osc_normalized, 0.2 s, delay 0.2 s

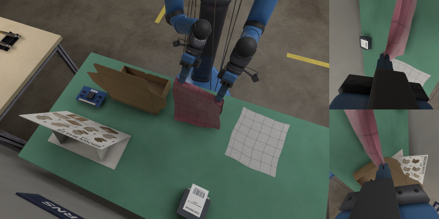R 480 -101 1083, 57 -23 -79, 74 -26 62, 2. L 543 68 1082, 57 -24 -79, -74 26 -62, 3. Base. Camera 983 -40 1850, -41 -13 -90, -19 98 -5

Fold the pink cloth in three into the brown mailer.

[-0.049, -0.086, 0.208, -0.065, -0.164, -0.130, 1.00, 0.038, -0.128, 0.208, -0.069, -0.143, -0.119, 0.91, 0.000, 0.000, 0.000]
